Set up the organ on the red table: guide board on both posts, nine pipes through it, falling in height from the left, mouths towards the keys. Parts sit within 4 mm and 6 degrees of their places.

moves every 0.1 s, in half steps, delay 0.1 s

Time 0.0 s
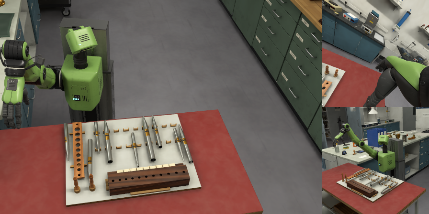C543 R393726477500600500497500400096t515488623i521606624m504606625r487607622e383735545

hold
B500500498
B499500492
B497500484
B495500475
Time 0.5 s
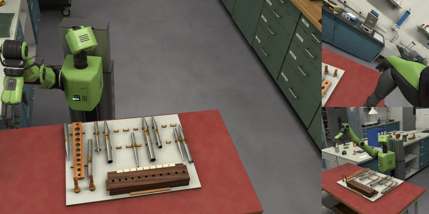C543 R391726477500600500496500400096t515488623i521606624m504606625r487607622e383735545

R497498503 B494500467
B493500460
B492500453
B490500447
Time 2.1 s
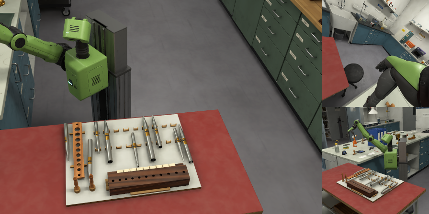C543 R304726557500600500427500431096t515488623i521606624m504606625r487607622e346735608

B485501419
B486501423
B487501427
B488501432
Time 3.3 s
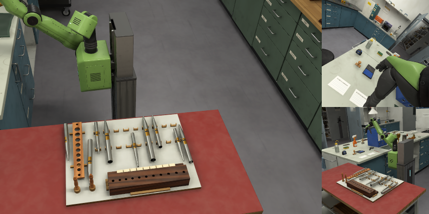C543 R290726635500600500403500476096t515488623i521606624m504606625r487607622e352735661

R499500496 B499501496
B494501499
B485501500
B473501501
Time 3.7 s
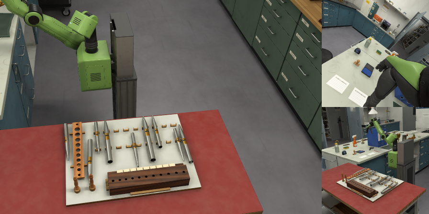C543 R290726637500600500403500478096t515488623i521606624m504606625r487607622e354735663

B463500503
B454500504
B446500504
B440500502
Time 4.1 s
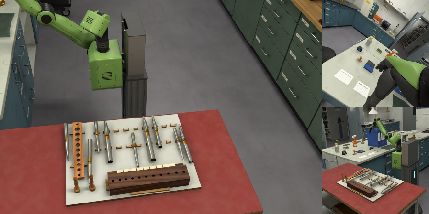C543 R304726640500600500402500478096t515488623i521606624m504606625r487607622e368735666

B435500502
B432500502
B431500502
B431500501
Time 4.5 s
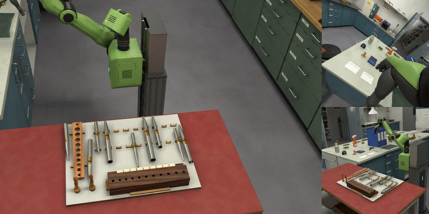C543 R335726647500600500402500478096t515488623i521606624m504606625r487607622e394735672

B433500501
B436499501
B442499501
B449499500
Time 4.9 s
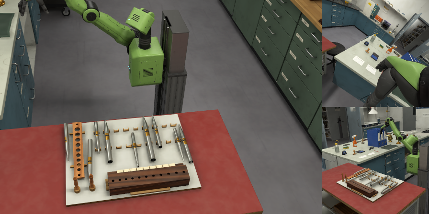C543 R362726653500600500403500478096t515488623i521606624m504606625r487607622e422735679

B458500499
B467500499
B477500499
B487500500
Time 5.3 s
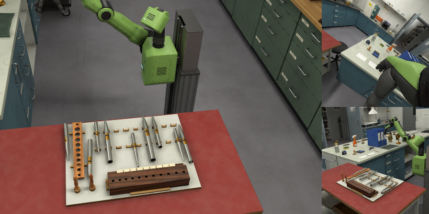C543 R379726657500600500402500478096t515488623i521606624m504606625r487607622e440735683

B497500501
B501500505
B502500511
B502500518
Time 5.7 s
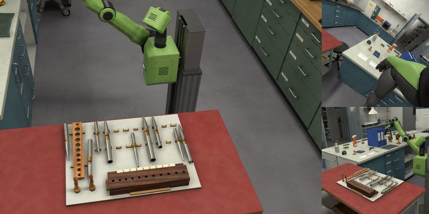C543 R380726656500600500403500477096t515488623i521606624m504606625r487607622e443735683

B502500525
R500500498 B503500532
B504500538
B504500544
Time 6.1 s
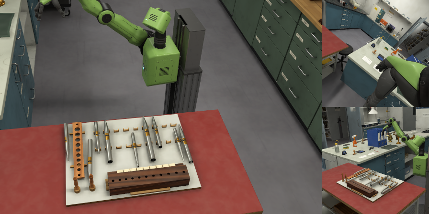C543 R381726643500600500405500469096t515488623i521606624m504606625r487607622e441735676

R501500498 B504500549
B505500555
B506500560
R499500496 B506500565
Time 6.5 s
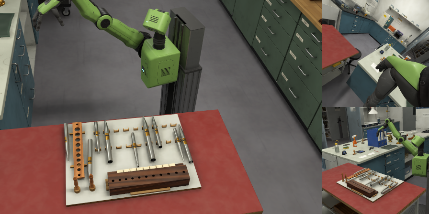C543 R385726621500600500411500455096t515488623i521606624m504606625r487607622e439735663

B506500569
B507500573
B508500577
B508500580
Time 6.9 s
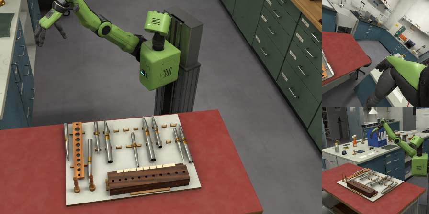C543 R395726591500600500422500438096t515488623i521606624m504606625r487607622e440734644

B507500582
B508500584
B508500586
B508500588
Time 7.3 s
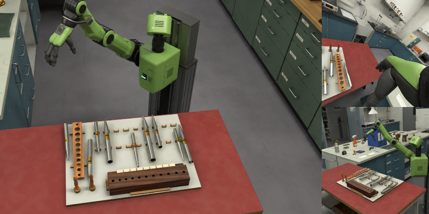C543 R415726560500600500439500421096t515488623i521606624m504606625r487607622e446734623

B508500588
B509500588
B509500588
B508500587
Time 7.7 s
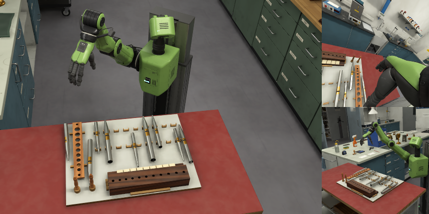C543 R439726536500600500459500409096t515488623i521606624m504606625r487607622e457734602

B508500585
B508500583
B508500581
B507500578
